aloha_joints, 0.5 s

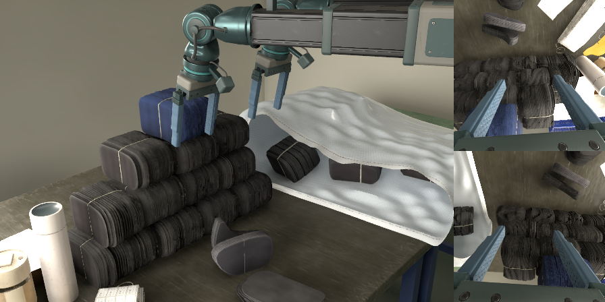R joints -31 124 141 -7 -79 32, 677 168 360, 22 0 -97, 2 100 0, 80. L joints 21 108 108 5 -78 -23, 680 392 361, 23 0 -97, 2 100 0, 80. Torso joints 853. Camera -69 1018 737, 66 -64 -39, -70 -71 -3
[0.369, 0.108, 0.108, 0.088, -1.356, -0.394, 1.00, -0.533, 0.124, 0.141, -0.119, -1.378, 0.560, 1.00, 0.853]

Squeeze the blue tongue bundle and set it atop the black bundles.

done
